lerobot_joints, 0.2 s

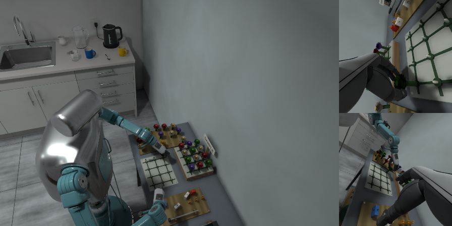R joints 28 49 -30 105 94 -66 -53, 412 -186 193, 5 25 -97, 19 95 26, 96, tips 15 -12 123, 21 106 124, 4 106 125. L joints 17 34 -38 105 11 -54 -2, 476 206 68, 31 29 -91, -75 66 -4, 36, tips 15 -19 124, 21 -72 125, 4 -69 125. Torso joints 428. Base. Camera 343 -749 1424, 11 70 -70, 99 -9 6
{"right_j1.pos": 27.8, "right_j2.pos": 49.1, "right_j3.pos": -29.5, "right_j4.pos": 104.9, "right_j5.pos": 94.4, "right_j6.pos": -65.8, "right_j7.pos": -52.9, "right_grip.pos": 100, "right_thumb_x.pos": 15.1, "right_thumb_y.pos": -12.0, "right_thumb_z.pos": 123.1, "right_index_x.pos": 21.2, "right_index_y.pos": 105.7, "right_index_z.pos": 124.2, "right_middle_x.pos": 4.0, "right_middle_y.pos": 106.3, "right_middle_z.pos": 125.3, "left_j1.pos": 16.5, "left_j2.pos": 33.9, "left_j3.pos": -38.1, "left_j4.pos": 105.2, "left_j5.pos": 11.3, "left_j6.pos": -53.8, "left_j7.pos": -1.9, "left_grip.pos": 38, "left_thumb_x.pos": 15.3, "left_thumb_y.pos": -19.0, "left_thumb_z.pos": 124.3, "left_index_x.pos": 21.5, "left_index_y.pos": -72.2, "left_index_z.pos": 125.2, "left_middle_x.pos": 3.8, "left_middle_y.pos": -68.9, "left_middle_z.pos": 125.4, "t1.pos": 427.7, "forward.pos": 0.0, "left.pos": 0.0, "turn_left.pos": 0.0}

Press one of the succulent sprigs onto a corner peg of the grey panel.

{"right_j1.pos": 27.8, "right_j2.pos": 49.0, "right_j3.pos": -29.5, "right_j4.pos": 104.9, "right_j5.pos": 94.4, "right_j6.pos": -65.9, "right_j7.pos": -52.9, "right_grip.pos": 100, "right_thumb_x.pos": 15.0, "right_thumb_y.pos": -12.0, "right_thumb_z.pos": 123.1, "right_index_x.pos": 21.2, "right_index_y.pos": 105.6, "right_index_z.pos": 124.3, "right_middle_x.pos": 4.0, "right_middle_y.pos": 106.3, "right_middle_z.pos": 125.3, "left_j1.pos": 16.5, "left_j2.pos": 33.8, "left_j3.pos": -38.2, "left_j4.pos": 104.8, "left_j5.pos": 11.2, "left_j6.pos": -53.6, "left_j7.pos": -1.9, "left_grip.pos": 22, "left_thumb_x.pos": 16.3, "left_thumb_y.pos": -37.0, "left_thumb_z.pos": 120.3, "left_index_x.pos": 20.5, "left_index_y.pos": -60.2, "left_index_z.pos": 122.2, "left_middle_x.pos": 3.8, "left_middle_y.pos": -64.9, "left_middle_z.pos": 123.4, "t1.pos": 427.7, "forward.pos": -0.1, "left.pos": 0.2, "turn_left.pos": 0.0}
